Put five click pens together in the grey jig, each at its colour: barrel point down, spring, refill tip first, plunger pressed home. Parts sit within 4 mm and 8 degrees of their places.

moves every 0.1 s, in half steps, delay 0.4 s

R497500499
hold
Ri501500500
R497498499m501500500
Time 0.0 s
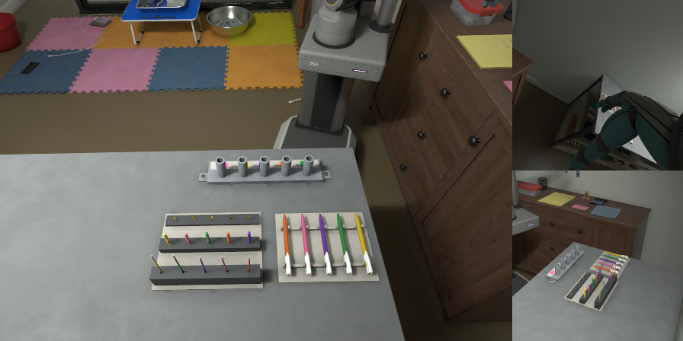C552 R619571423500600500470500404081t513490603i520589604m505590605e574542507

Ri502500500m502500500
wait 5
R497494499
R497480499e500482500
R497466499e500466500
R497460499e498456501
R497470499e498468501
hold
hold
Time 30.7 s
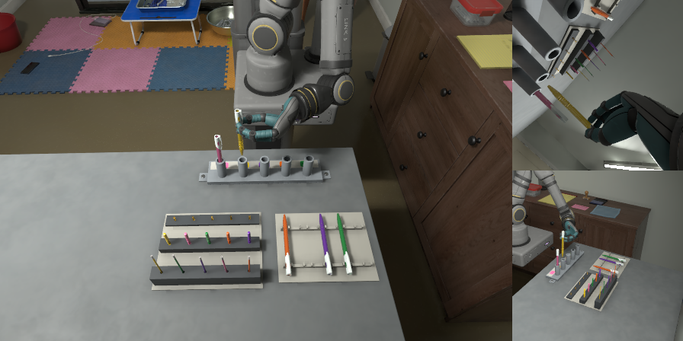C552 R492607363400500507493500400007t513529605i520548605m506548605e532540431

R498544498
R498552498500500498500
R498552498
R498544498
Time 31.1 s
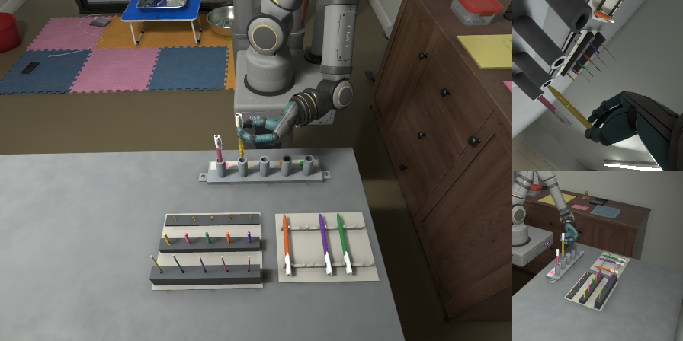C552 R492610363400499507493499400007t513529605i520548605m506548605e536543429

R498532500
R498520500
R500512500
hold
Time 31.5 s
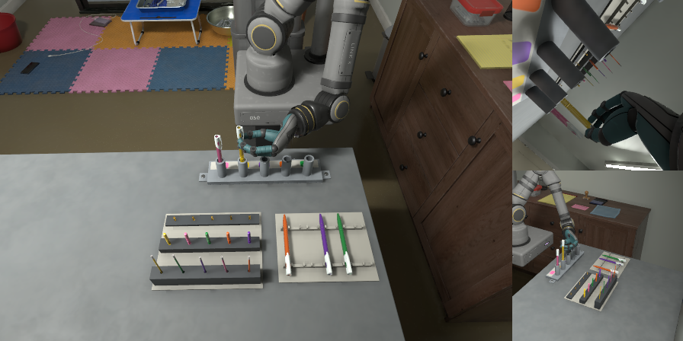C552 R492619363400500507493498400007t513529605i520548605m506548605e544549425

hold
R498500498
Rt501507498i499498500
hold
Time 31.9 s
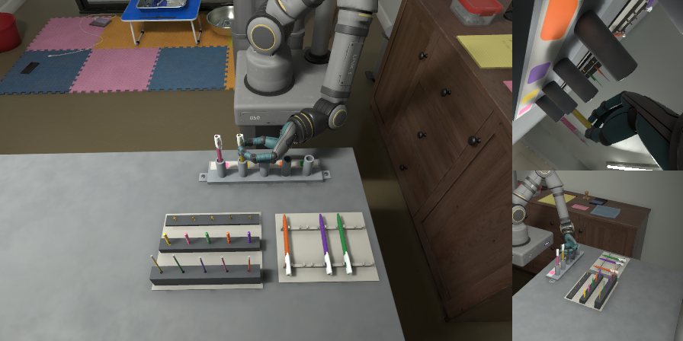C552 R492624363400500507493499400007t513529605i520548605m506548605e547552423

Rt500505499m500498500
Rt500501500i500499500m500499500
Rt500499500i501500499m500501500
Rt500499500i501501500
Rt500498500i500503500m500503500
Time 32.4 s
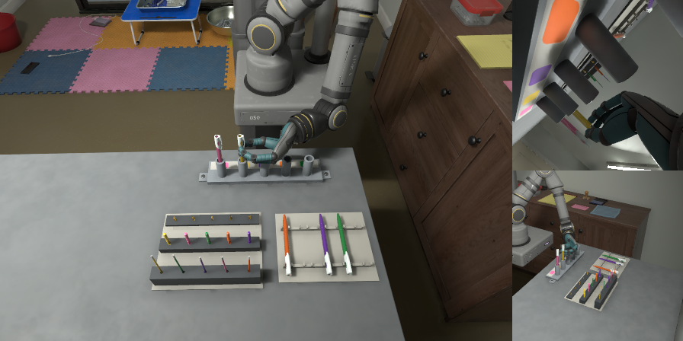C552 R492624363400500507493499400007t512529605i520548606m506548605e548552423

Rt500498500i500503500m500503500
Rt500495500i500506500m500506500
hold
Ri500504500
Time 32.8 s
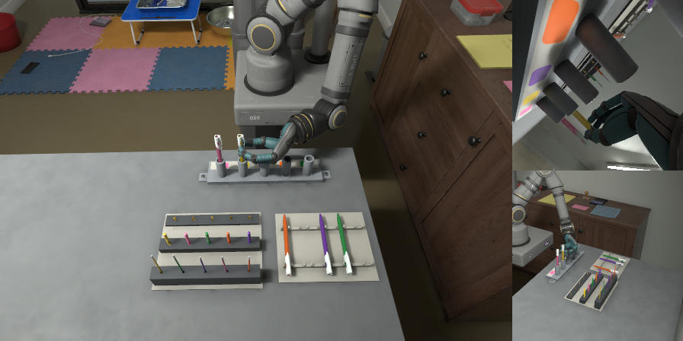C552 R492624363400500507493499400009t512527605i520548605m506549605e548552423

Rt501499499
hold
hold
hold
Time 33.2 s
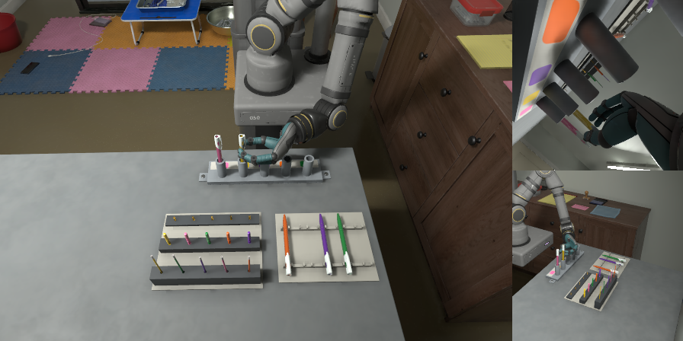C552 R492624363400500507493499400018t512524605i520554605m506554605e548552423

hold
R502498500
R516490498
R532480497
R540466496505494493500
R536458495512486488500
R523452495519480481500
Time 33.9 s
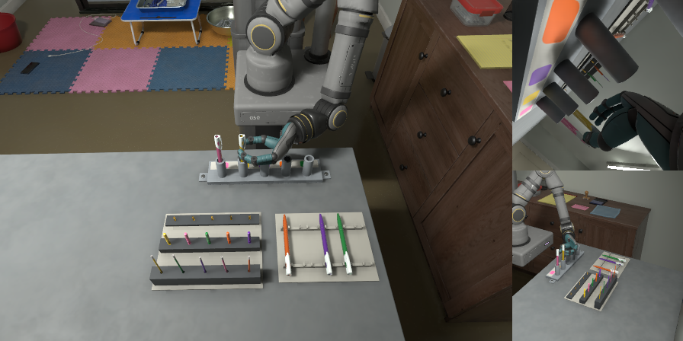C552 R492624363400500507493499400020t513523604i520555605m506555605e547552423

R513452494523476478500
R507452493524474474500
R505454493524474474500
R508460489524474474500
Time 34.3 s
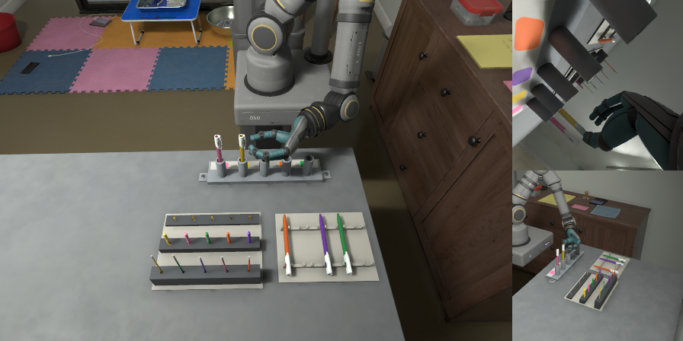C552 R499619362400504503497502400020t513523604i520555605m506555605e542547427

R512472482524474474500
R516490471524474474500
R521504463524474474500
R524516456524474474500
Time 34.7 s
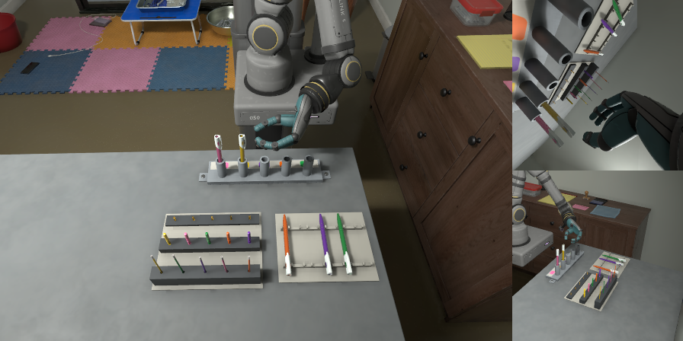C552 R501611361402519490514516402020t513523604i520555605m506556605e517536436

R525522454524472474500
R525524454524472474500
R525524454524472474500
R525522454524474472500
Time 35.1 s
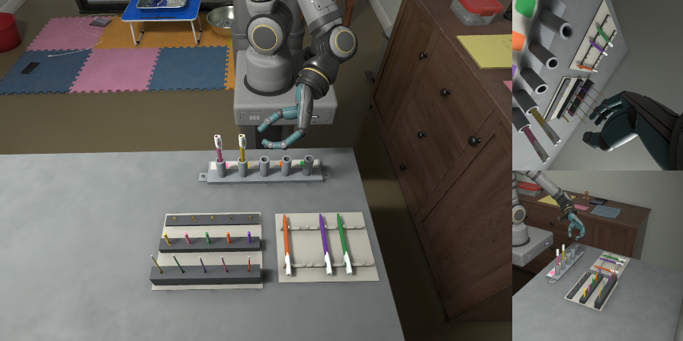C552 R504608356410537479533527409020t513523604i520555605m506556605e501535440

R524522456524474472500
R522518460523476476500
R519514463519478479500
R517514463515480482500
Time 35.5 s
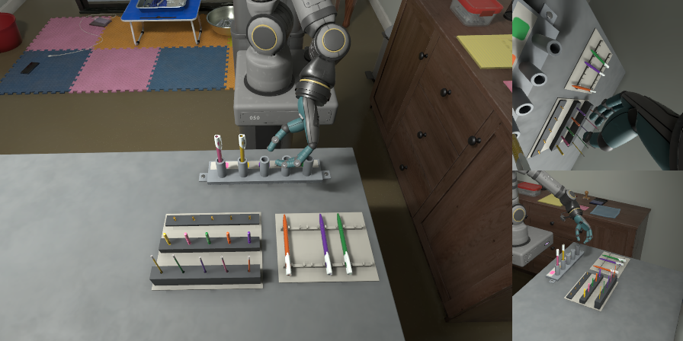C552 R509613348421555472552534422020t513523604i520555605m506556605e502535439

R518516459517480479500
R520520457521478477500
R525524454524474474500
R527526453524472472500
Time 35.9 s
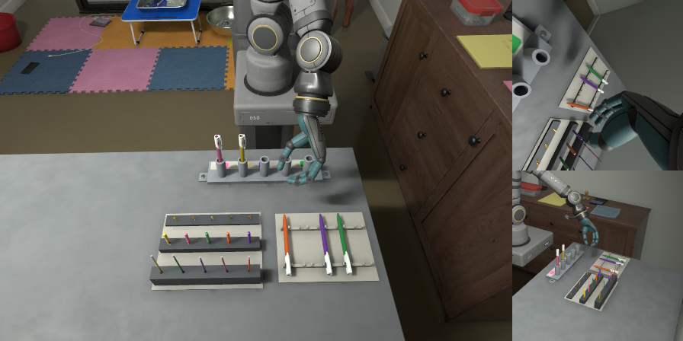C552 R514617340435570470568536436020t513523604i520555605m506556605e511535436

R527526451524470470500
R527524451524472470500
R525524452524472470500
R525524452524472472500
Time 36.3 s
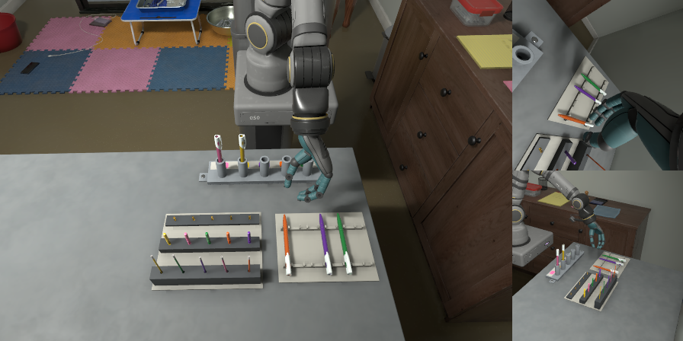C552 R518621333448581472579533449020t513523604i520555605m506556605e518538426

R523526452524474472500
R524530454524474472500
R522536456524474472500
R522538460524474474500
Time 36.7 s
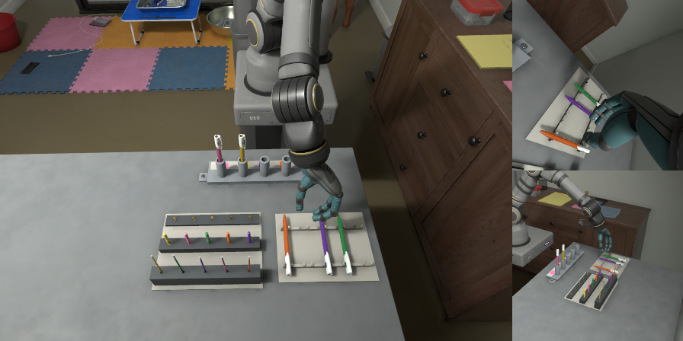C552 R524626324468592478592525469020t513523604i520555605m506556605e519544411

R517534467521478479500
R515528476515482482500
R508516487
R503508493503496493500
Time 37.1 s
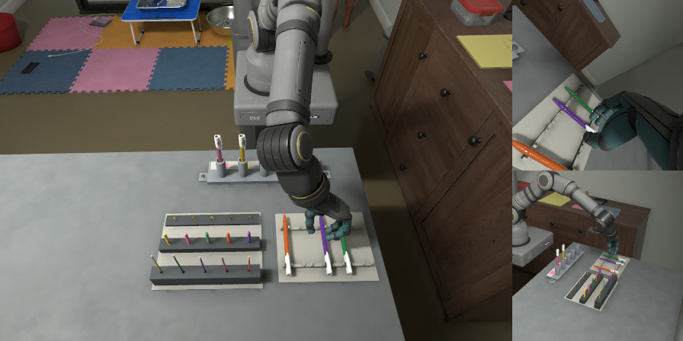C552 R529632316487599490599512488020t513523604i520555605m506556605e517558395

hold
hold
hold
R500512500i500499500m500499500
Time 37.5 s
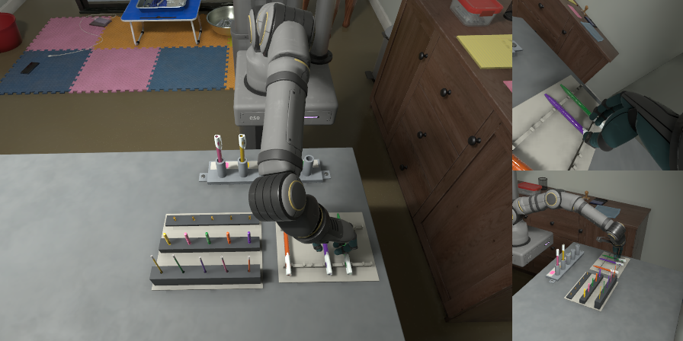C552 R532638312499600500600501501020t513523604i520555605m506556605e512574384

R500524500500498500500t500505499i499497499m500497499
R500534502t500502500i500498500m500498500
R500532500t500502500
R500522500t500503500i500499500m500499500
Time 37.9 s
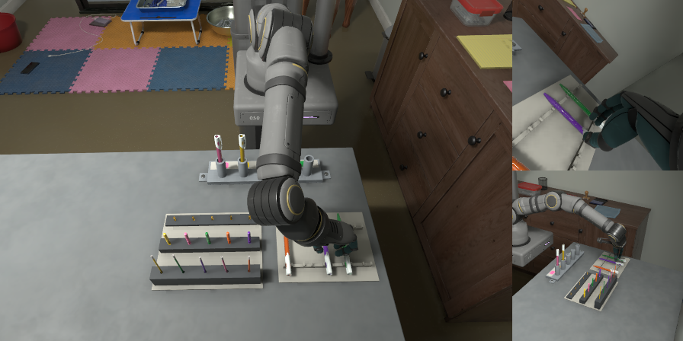C552 R532638311500600500600500501020t513523604i520555605m506556605e512574384

R500512500t500499500i500499500
Rt500503499i500498499m500497499
Rt500499500i500501500m499500500
Ri500501500m500501500
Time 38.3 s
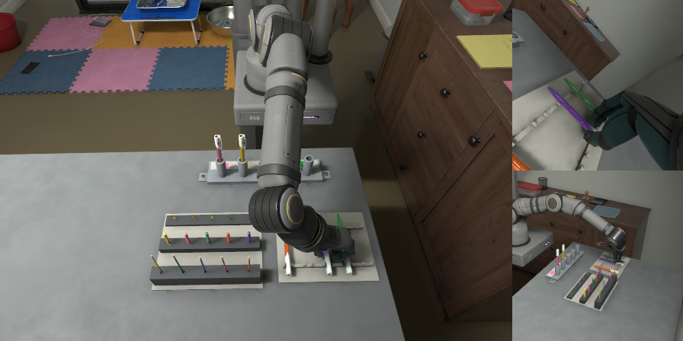C552 R533643312500600500600500502016t513525604i520553605m506554605e512576383

Rt500499501
hold
hold
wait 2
R498498502
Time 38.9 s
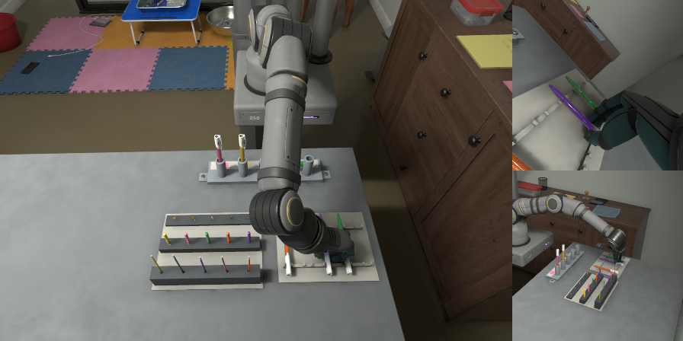C552 R533644312500600500600500502015t513525604i520553605m506553605e512577383

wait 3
Rt500503500i500498500m500498500
Rt500505500i500496500m500495500
hold
Rt500505500i500496500m500495500
Rt500499500i500496500
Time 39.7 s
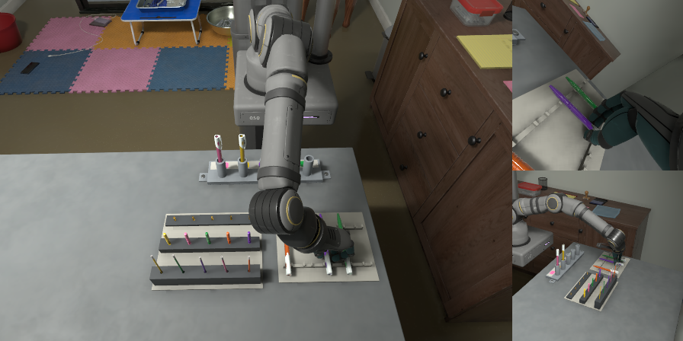C552 R533644312500600500600500502015t513526604i520553605m506553605e512577383

Rt500502499i499500500m500499500
Rt500506498i499499499m499498499
Rt500508498
hold
Ri500498500m500497499
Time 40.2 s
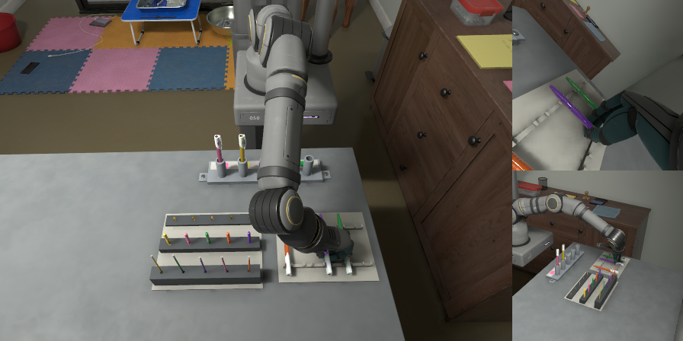C552 R533644312500600500600500502009t513528605i520549606m506549606e512577383

hold
Rt501505499
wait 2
R500480500496504503500
R498460502493506507500
R496444511486512512500
R491444522482516517500
R485448535477522522500
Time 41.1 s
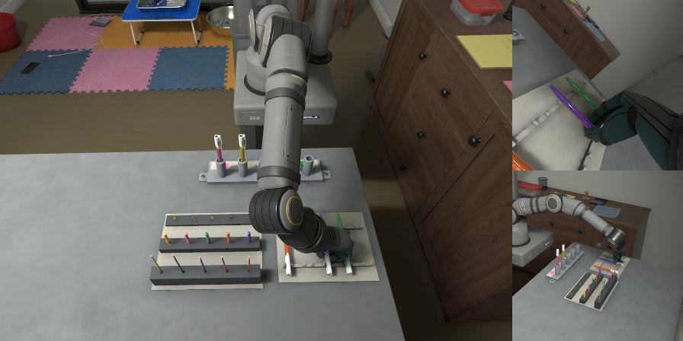C552 R533644312500600500600500502007t513529605i520549605m505549606e512577383

R482452541475524524500
R480456545473524524500
R478458546473524524500
R478458546473524524500
